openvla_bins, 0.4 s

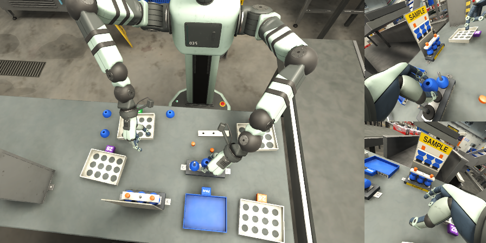R -148 76 823, 43 52 74, -36 85 -39, 38, tips 12 4 104, 13 74 105, 6 36 62, -8 33 55. L 90 155 793, -29 17 94, 58 -75 32, 22, tips 13 -15 105, 13 -62 105, 5 -38 53, -8 -37 47. Base. Camera 1771, -4 -43 -90

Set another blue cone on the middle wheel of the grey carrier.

128 128 128 128 128 128 122 128 128 128 128 128 128 128 128 128 128 128 128 130 141 155 128 128 128 25 128 128 128 128 128 128 128 128 128 128 128 128 128 128 128
